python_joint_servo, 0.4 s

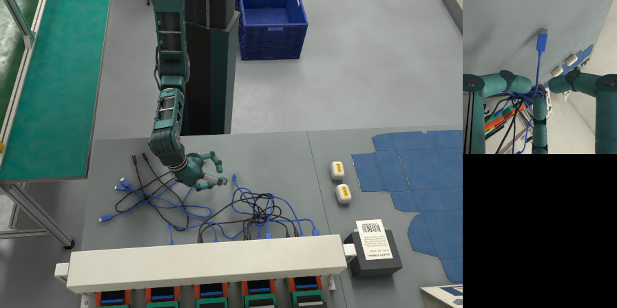R joints -20 4 94 16 -91 -105, 336 253 83, -36 73 -58, -47 40 79, 24, tips 0 -20 137, 18 10 136, -17 10 137. Torso joints 752. Base. Camera 838 427 1086, -50 -15 -85, -35 94 4
arm.servo_j([-0.353, 0.079, 1.642, 0.280, -1.583, -1.824])
arm.gripper.move(0.024)
arm.move_thumb(0.000, -0.020, 0.137)
arm.move_index(0.018, 0.010, 0.136)
arm.move_middle(-0.017, 0.010, 0.137)
torso.move(0.752)
base.move(0.000, 0.000, 0.000)

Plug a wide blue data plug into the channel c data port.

arm.servo_j([-0.372, 0.144, 1.550, 0.306, -1.518, -2.112])
arm.move_thumb(0.000, -0.021, 0.137)
arm.move_middle(-0.018, 0.010, 0.137)
